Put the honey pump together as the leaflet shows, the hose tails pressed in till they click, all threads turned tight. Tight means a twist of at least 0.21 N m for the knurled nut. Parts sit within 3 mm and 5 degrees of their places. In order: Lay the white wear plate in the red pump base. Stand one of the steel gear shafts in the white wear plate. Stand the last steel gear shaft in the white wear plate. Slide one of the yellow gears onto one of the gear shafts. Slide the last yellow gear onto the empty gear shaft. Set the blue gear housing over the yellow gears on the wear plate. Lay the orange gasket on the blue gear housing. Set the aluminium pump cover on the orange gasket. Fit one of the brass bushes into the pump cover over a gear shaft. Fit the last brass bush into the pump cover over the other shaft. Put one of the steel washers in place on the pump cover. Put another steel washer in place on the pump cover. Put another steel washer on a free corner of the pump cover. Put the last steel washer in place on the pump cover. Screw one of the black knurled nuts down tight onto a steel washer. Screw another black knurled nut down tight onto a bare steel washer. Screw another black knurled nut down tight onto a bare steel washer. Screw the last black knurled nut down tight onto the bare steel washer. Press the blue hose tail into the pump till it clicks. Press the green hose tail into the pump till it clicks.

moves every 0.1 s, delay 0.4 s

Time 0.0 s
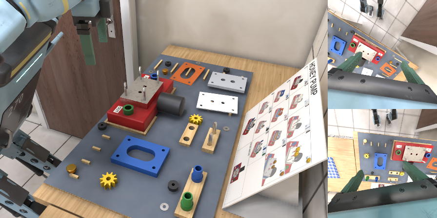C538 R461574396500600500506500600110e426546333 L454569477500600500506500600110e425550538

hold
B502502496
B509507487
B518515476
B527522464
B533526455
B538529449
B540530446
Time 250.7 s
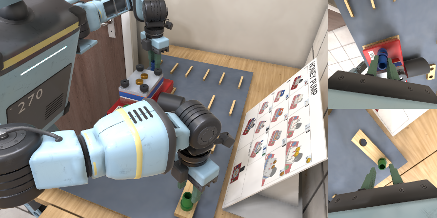C538 R516638342500600500562500421038e444577313 L491629474500600500561500421023e466583547

L500509500
L500506500
hold
hold
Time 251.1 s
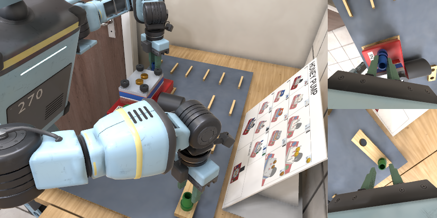C538 R516638342500600500562500421038e444577313 L491631474500600500561500421023e466584547

L500505500
L500509500
L500513500
L500517500
L500518500
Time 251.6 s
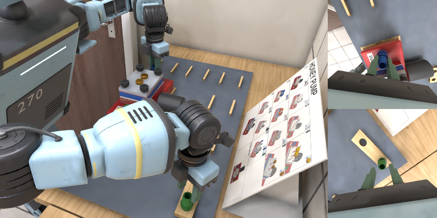C538 R516638342500600500562500421038e444577313 L491633474500600500561500421023e466584547

hold
hold
R502504501 L500508500
R501509500500501501500 L500500500
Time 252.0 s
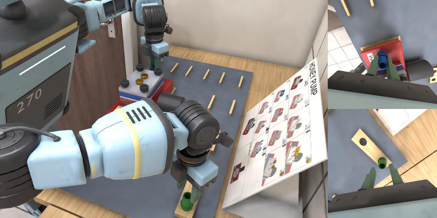C538 R515638342500600500562500421038e444577313 L491633474500600500561500421023e466584547

R501513500 L500498500500500500500
R500515500
R499517500
R500516499
R500510500
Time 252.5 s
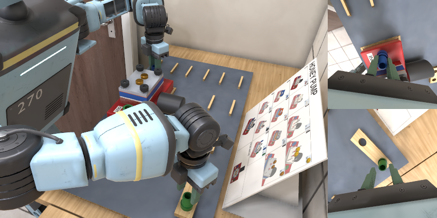C538 R515640342499600500561500421038e445579313 L491634474500600500561500421023e466585547

hold
hold
hold
R500501499500500500479 L500498500500500500510
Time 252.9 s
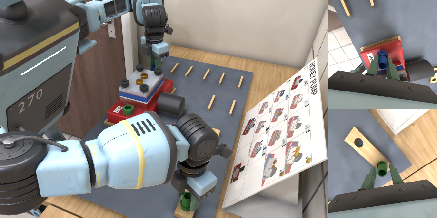C538 R515647342499600500561500421038e445582313 L491634474500600500561500421023e466585547

hold
R500500500
L500500500
hold
R500500500500500500492 L500501500
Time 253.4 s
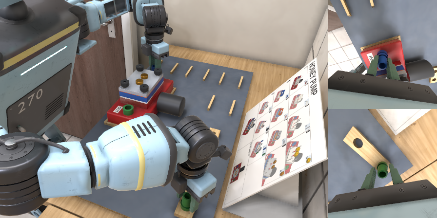C538 R515648342499600500561500421033e445582313 L491634474500600500561500421024e466584547

R500494500 L500495500
R500484500 L500484500
R499476501 L503474496
R498472502 L510470490
R494474511 L514477487
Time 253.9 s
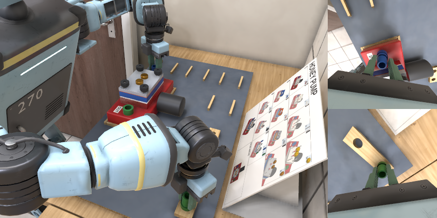C538 R515648342499600500561500421023e445582314 L492633474500600500561500421033e466584547

R487479525 L514491487
R480485537e498485501 L510500490
R477487543
R476490544
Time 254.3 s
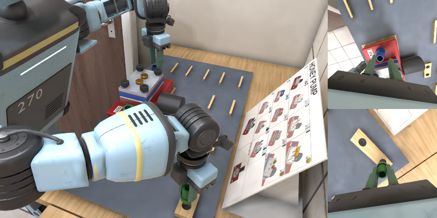C538 R515639342499600500561500421023e444578313 L493623472501600500561500421033e469582544

R476491545 L500500500500500500500
R476493545
R476494545
R476495545
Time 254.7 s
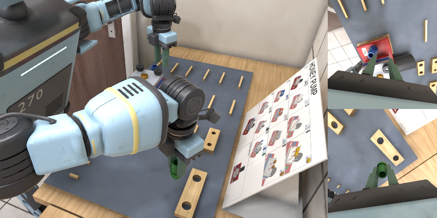C538 R507631357499600499561500421023e444572314 L498621468500600500561500421033e475582540

R476494545
R476495545
R476496545
R475497545e508492526
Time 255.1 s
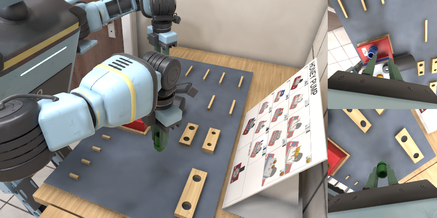C538 R497628376499600499561500421023e446568319 L498621468500600500561500421033e475582540

R475498545e508491530
R476500545 Le499497501
R476503544
R480505537
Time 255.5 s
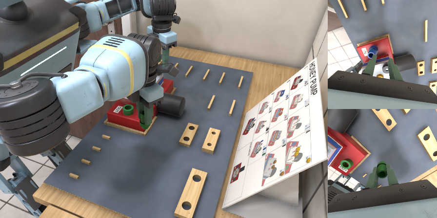C538 R486626396499600499561500421023e450565329 L498621468500600500561500421033e475582540

R486511525
R494509513
R498505504
hold
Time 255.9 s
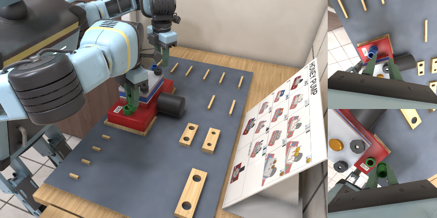C538 R475625416499600499561500421023e453562343 L498621468500600500561500421033e475581540

hold
hold
R500501500
R500503500
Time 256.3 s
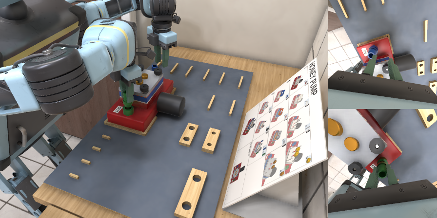C538 R471629423499600499561500421023e455563349 L498621468500600500561500421033e475581540

R500506500
R500507501
R500508501
R500509500
hold
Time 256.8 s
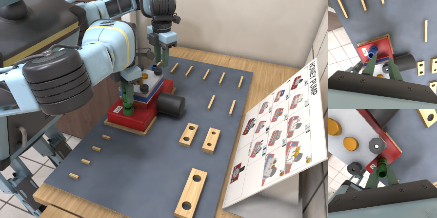C538 R471629423499600500561500421023e455564348 L498621468500600500561500421033e475581540

hold
R500500500
hold
R500501500
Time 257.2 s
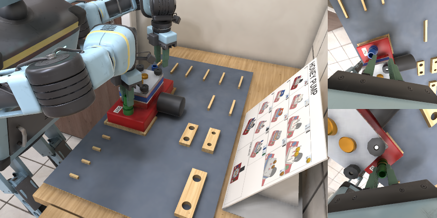C538 R471633423499600500561500421023e455566349 L498621468500600500561500421033e475581540

R500504500
R500508500
R500512500
R500516500
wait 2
R500507500
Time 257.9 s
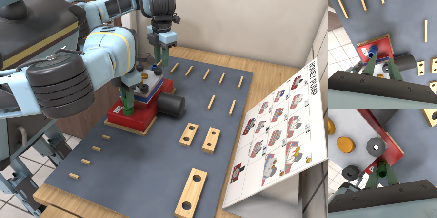C538 R471634423500600500561500421023e455566349 L498621468500600500561500421033e475581540

R500500500
R500498500
hold
hold
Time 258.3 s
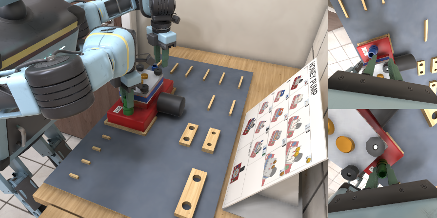C538 R471634423500600500561500421023e455566349 L497621468500600500561500421033e475581540

hold
R500498501500499501537 L511494503500500500527
R500499501 L523487506
L536484509
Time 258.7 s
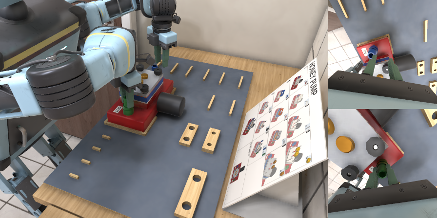C538 R471634423500600500561500421023e455566348 L498621468500600500561500421033e475581540

R500502499 L546485512
L550487513
R500499500 L549490512
R500489500 L540495510
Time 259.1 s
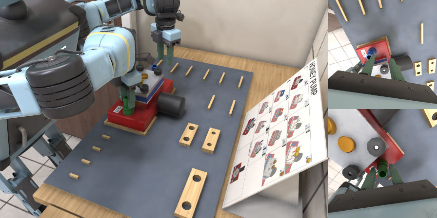C538 R471633423499600500562501421045e455566348 L503618470500600500561500421047e475580539

R499478499 L528500507e506496494
R495474492 L514502504
R490475483
R485476470
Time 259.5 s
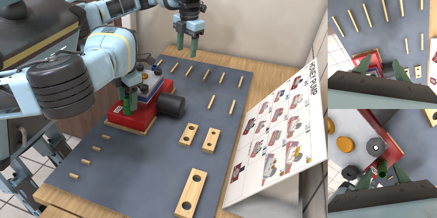C538 R471633423499600500562501421060e455566348 L523612475500600500561500421060e481579535

R480480461
R478482456e480485456
R477484455500501500500e477488455 L500500500
R476486455e475493455
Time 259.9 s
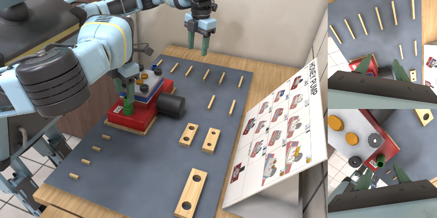C538 R469623419499600500562501421060e453561344 L531612477500600500561500421060e482578533

R477490457
R481495465
R487501475
R494502488
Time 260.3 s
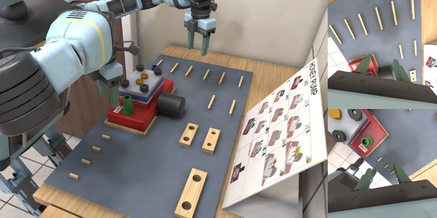C538 R460615401500600501561501421060e445555325 L531612477500600500561500421060e482578533

R498501497
hold
hold
hold
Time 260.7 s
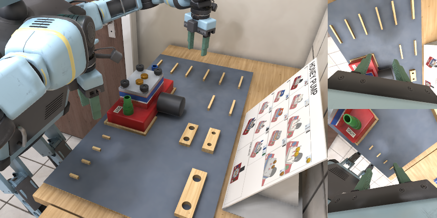C538 R452612386499600501561501421060e436556310 L531612477500600500561500421060e482578533

hold
hold
hold
hold
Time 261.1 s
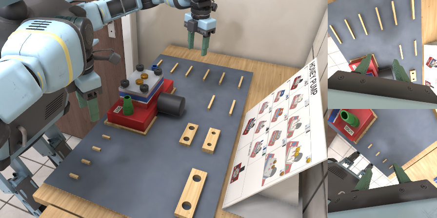C538 R451612385499600500561501421060e435556310 L531612477500600500561500421060e482578533

hold
hold
hold
hold
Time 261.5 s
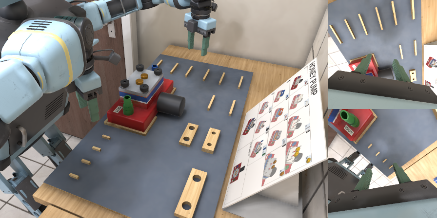C538 R451612385499600500561501421060e435556310 L531612477500600500561500421060e482578533

hold
hold
hold
hold
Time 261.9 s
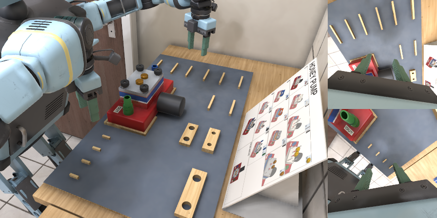C538 R451612385499600500561501421060e435556310 L531612477500600500561500421060e482578533

done
